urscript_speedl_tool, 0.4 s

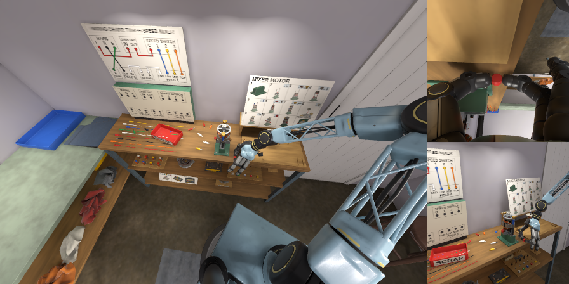R 133 806 451, -52 85 6, -13 -1 -99, 17, tips 0 -23 158, 30 96 176, 0 17 160, -30 96 176. Camera 805, 0 81 58, 100 0 0

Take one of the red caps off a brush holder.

speedl(in_tool([0.000, 0.000, 0.000, 0.00, 0.00, 0.00]), a=5)
rq_move(200)
set_thumb([0.000, -0.021, 0.000])
set_index([0.000, 0.049, -0.028])
set_middle([0.000, 0.020, 0.001])
set_ring([0.000, 0.049, -0.028])
